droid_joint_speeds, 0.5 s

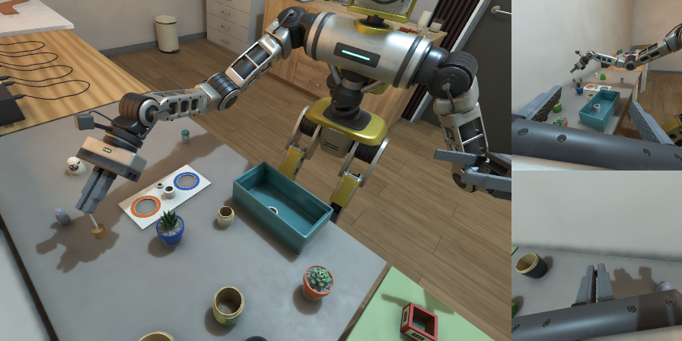R joints 56 14 -18 55 -150 51 -8, 751 -230 156, 82 18 -54, 21 -98 1, 5. L joints -9 36 46 120 -53 89 -68, 316 293 277, 37 -93 -7, -89 -33 -32, 110. Torso joints 352. Base. Camera 854 175 572, -64 -36 -68, -57 81 10

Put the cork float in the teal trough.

[0.00, 0.09, -0.03, 0.59, 0.05, 0.49, 0.19, 1.00, 0.00, 0.00, 0.00, 0.00, 0.00, 0.00, 0.00, 0.00, 0.000, 0.000, 0.000, 0.000]
